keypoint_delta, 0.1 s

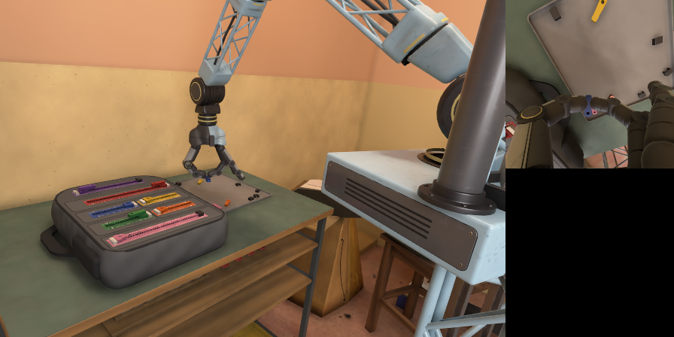R -115 377 1052, 5 100 3, 93 -6 35, 4, tips 0 -16 158, 30 106 171, 0 11 160, -30 109 169. Base. Camera 1184, 3 30 95, 100 -9 0

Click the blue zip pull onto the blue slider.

R492453481506499499491499507t500502498i500499501m500495498r500504497 B500500500
